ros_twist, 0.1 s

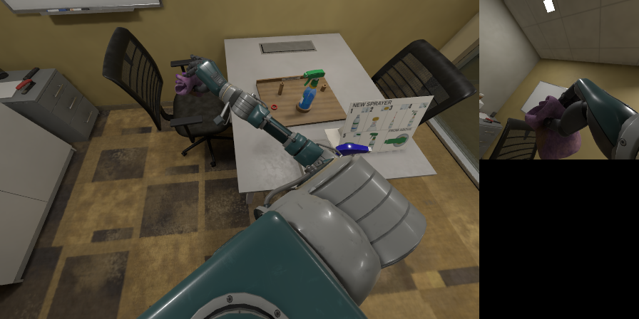R 616 -211 484, 88 33 -34, 32 11 94, 18, tips 26 15 124, 21 49 125, 2 47 126, -13 47 121, -28 87 110. Base. Head -37 62. Camera 104 -44 853, 37 -28 -88, -60 -80 0

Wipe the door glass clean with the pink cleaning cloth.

twist: {linear: {x: 0.000, y: 0.000, z: 0.000}, angular: {x: 0.00, y: 0.00, z: 0.00}}
gripper: {position: 0.003}
thumb: {thumb_x: 0.000, thumb_y: 0.000, thumb_z: 0.000}
index: {index_x: 0.000, index_y: 0.000, index_z: 0.000}
middle: {middle_x: 0.000, middle_y: 0.000, middle_z: 0.000}
ring: {ring_x: 0.000, ring_y: 0.000, ring_z: 0.000}
little: {little_x: 0.000, little_y: 0.000, little_z: 0.000}
cmd_vel: {linear: {x: 0.000, y: 0.000}, angular: {z: 0.00}}
head: {pan: 0.00, tilt: 0.00}
